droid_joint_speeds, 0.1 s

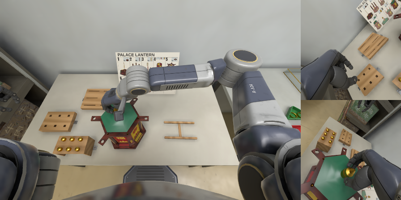R joints 6 85 -92 101 71 -55 23, 342 150 288, 0 -1 -100, 23 97 -1, 29, tips 15 24 124, 24 69 125, 5 69 125, -10 41 59, -22 41 53. L joints 98 63 -49 83 80 -95 -43, 344 561 334, 0 1 -100, -96 26 0, 11, tips 15 -28 125, 15 -66 126, 6 -43 74, -10 -40 66, -21 -39 60. Torso joints 684. Base. Head 0 57. Camera 103 2 752, 54 0 -84, 0 -100 0

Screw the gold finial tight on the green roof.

[-0.07, -0.21, 0.24, -0.58, 1.25, -0.28, -2.39, 0.69, 0.000, 0.000, 0.000, 0.000, 0.000, 0.000, 0.000, 0.000, 0.000, 0.000, 0.000, 0.000, -0.012, 0.011, -0.014, 0.00, -0.01, -0.01, 0.00, -0.01, 0.01, 0.00, 0.89, 0.000, 0.000, 0.000, 0.000, 0.000, 0.000, 0.000, 0.000, 0.000, 0.000, 0.000, 0.000, 0.000, 0.000, 0.000, 0.004, 0.000, 0.000, 0.00, 0.00, 0.00]
